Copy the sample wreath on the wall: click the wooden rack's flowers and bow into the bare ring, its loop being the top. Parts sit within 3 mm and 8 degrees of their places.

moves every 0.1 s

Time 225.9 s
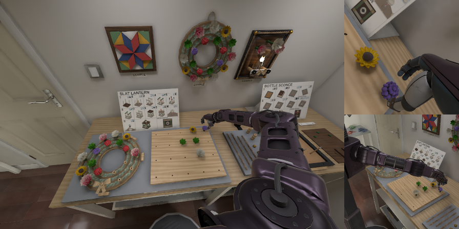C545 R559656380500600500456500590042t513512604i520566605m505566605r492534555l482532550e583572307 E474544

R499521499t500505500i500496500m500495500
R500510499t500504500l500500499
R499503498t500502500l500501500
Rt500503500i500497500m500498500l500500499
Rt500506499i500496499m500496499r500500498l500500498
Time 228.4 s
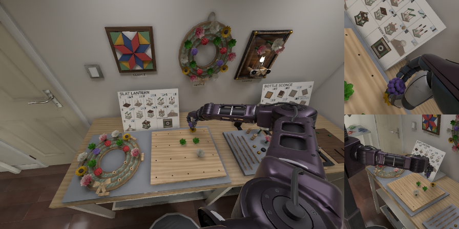C545 R528635366501600500456500590032t513517604i520561605m505562605r491535549l482534544e587563306 E474544

R442500472
R442500473
R443500473
R443500472
R443500472e462511520
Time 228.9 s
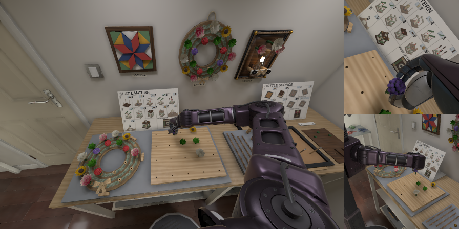C545 R501635353500600500457500590032t513517604i520561605m505562605r491535549l482534544e575568315 E474544

R443499472e457509520
R443499473
R443499473
R443500473
R443500472e446512509
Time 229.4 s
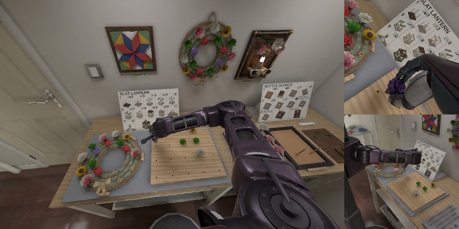C545 R474635340500600499457501590032t513517604i520561605m505562605r491535549l482534544e553573323 E474544

R443500472e443503508
R443499472e437492506
R444499472e434483503
R447499473e435476499
R451500476e439475494
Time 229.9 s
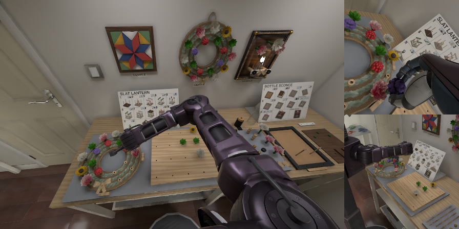C545 R448636328500600500456500590032t513517604i520561605m505562605r491535549l482534544e523570325 E474544

R458504479e445484489
R464509482e457497487
R473518486
R481525490
R489525494
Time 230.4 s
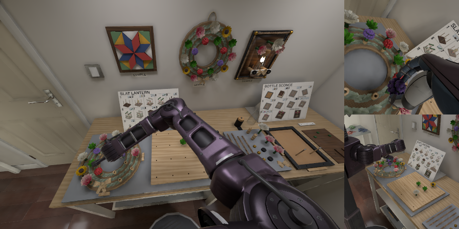C545 R434643321500600499457501590032t513517604i520561605m505562605r491535549l482534544e504569320 E474544

R495520496
R499511498
hold
hold
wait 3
R501500499
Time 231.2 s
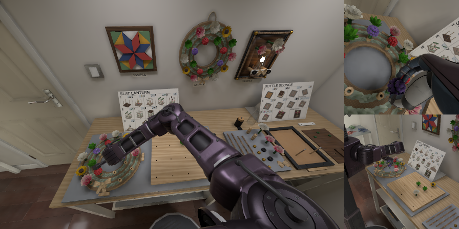C545 R433647321500600500456500590032t513517604i520561605m505562605r491535549l482534544e503573318 E474544

hold
R501500499
hold
hold
R501507499
R502515499
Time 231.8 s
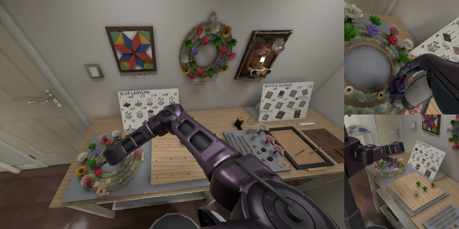C545 R434649321500600499456500590032t513517604i520561605m505562605r491535549l482534544e503574318 E474544

R502518499
R501514499501501500500
R500510498
R499508498
R499505499500500500500
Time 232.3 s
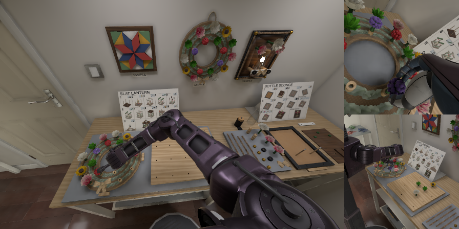C545 R434655321500600500457500590032t513517604i520561605m505562605r491535549l482534544e503579316 E474544

hold
hold
hold
R500502499t500516496i499492498m500492498r500500501
R500504500t502529490i498485496m500485495
R500505499t504539482i498479493m499480492r500500499l500501500
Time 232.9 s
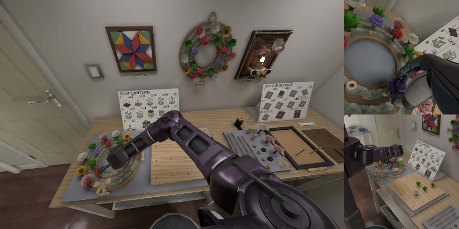C545 R434656321500600500457500590030t513518604i520560605m505561605r491535549l482534544e502580316 E474544

R500505499m499480492r500501498l500501499
R500506499t504539482i497479493m499479491
R500509500
R500511500l500500499
R501513500
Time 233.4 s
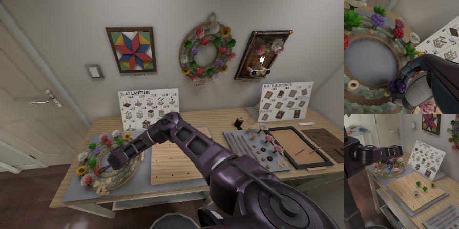C544 R433658322499600500457499590029t512519604i519560605m504561604r491536548l481535543e502581316 E474544

hold
hold
R501503500
R501495500
R500494500
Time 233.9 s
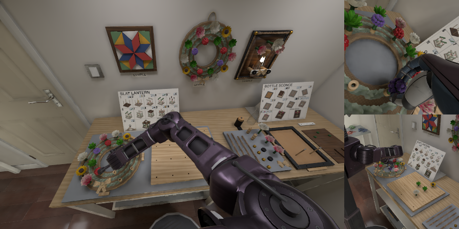C545 R434657321500600500457500590029t512518604i519560605m504561604r491536548l481535543e503581315 E474544

hold
hold
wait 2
R500498499
Rt505538483i499481494m500480492r500500499
R500499499t502520495i500490498m500490497
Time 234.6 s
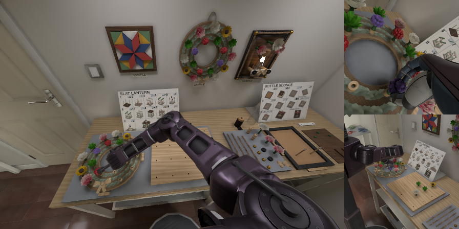C545 R434656321500600500457500590029t512518604i519560605m504561605r491536547l481535543e503580315 E474544

R500502499t500499500i499500500m500500501r500500501
Rt500498500i499502500m500502500r500500501
Rt500497500i499504500m500504500
R500497498t500491499i500510500m500510499r500500501l500499502
R500492499t501495500i501505500m501505500r500498503
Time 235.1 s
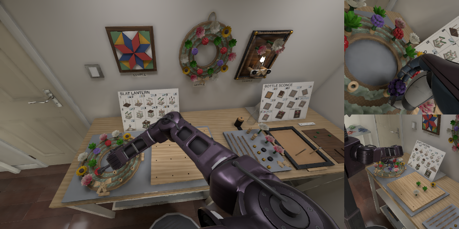C545 R434656321500600500457500590040t512513604i519565605m504566605r491536548l481534543e503581315 E474544

R501484499t501493500i501508500m501507500r500498503l501499505
R501476500i501503500m501502500r500498503l501499504e502483507
R509473502500499500500t500498500m500502500r500499503e509479511
R519472506500497500500
R534479511500496500500r500500502l500500501
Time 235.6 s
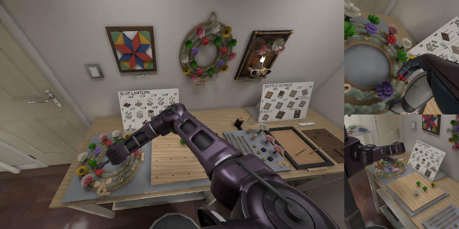C545 R437646322500600500456500590052t513507604i520571605m505572605r492533553l482533548e507573320 E474544

R544489516500495500500i500501500l500500501
R552497519500494499500r500500501l500500501e552489515
R554499520500493499500r500500501l500500501e555487512
R556500519500493500500e558486508
R557500520499493500500r500501501e560489503
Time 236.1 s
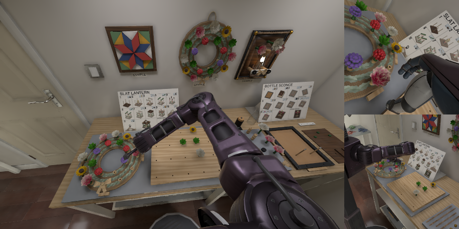C545 R461643331500600501447500585052t513507604i520572605m505572605r492533555l482533549e531567326 E474544

R557500520499493500500e560487499
R557500520500493500500
R556500519500493500500
R556499520500494499500e558495484
R556499521500494499500e554495481
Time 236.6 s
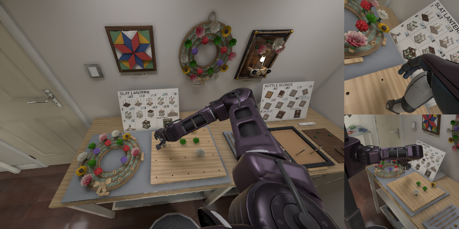C545 R487643341500600500438500578052t513507604i520572605m505572605r492534555l482533550e559562323 E474544

R557500521500493500500e553496477
R554500519500493500500e545497477
R548499517500494500500e537499478
R540504515500496500500e527503482
R532512512500496500500
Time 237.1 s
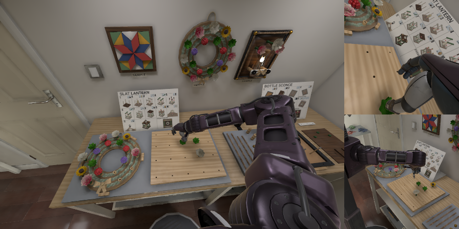C545 R510644350500600500430500572052t513507604i520572605m505572605r492534555l482533550e579562313 E474544

R521517508
R512517504
R504513501
hold
hold
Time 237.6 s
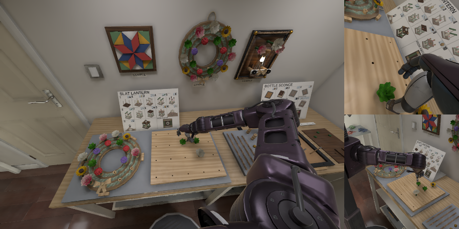C545 R518650353500600499428500570052t513507604i520572605m505572605r492534555l482533550e580564312 E474544

hold
R500502499
R500513499
R499525499t500506500i500495500m500495500
R499527499
R499520500i500495500
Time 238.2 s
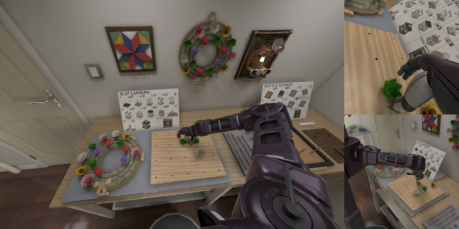C545 R518656353500600499428500570047t513509604i520569605m505569605r492534555l482533550e578569312 E474544

R500510500501500500500t500505500i500498500
R500504499t500499500i500500501
Rt500504500i500498500m500498500r500500499
Rt500506500i500496500m500496500r500500497l501500498
Ri500496499
